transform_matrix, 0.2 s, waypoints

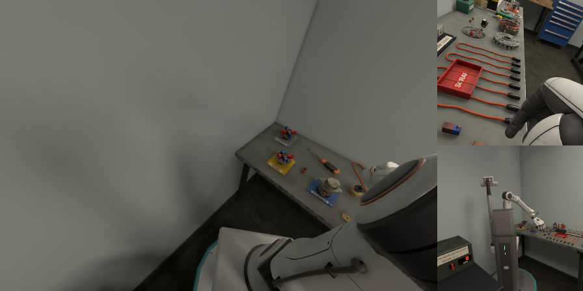R 241 -417 876, 16 -19 -97, -79 -62 -1, 23, tips 21 35 177, 22 97 178, 9 62 105, -14 57 94, -30 55 85. Base. Camera 19 167 1484, 67 10 -73, 14 -99 0
matrix: 0.594 -0.788 0.161 0.241 -0.764 -0.616 -0.192 -0.417 0.251 -0.009 -0.968 0.876; gripper: 0.023; thumb: 0.021 0.035 0.177; index: 0.022 0.097 0.178; middle: 0.009 0.062 0.105; ring: -0.014 0.057 0.094; little: -0.030 0.055 0.085
base: 0.000 0.000 0.000

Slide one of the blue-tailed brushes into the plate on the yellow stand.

matrix: 0.594 -0.788 0.161 0.243 -0.764 -0.616 -0.192 -0.426 0.251 -0.009 -0.968 0.868; thumb: 0.021 0.036 0.176; little: -0.030 0.056 0.084
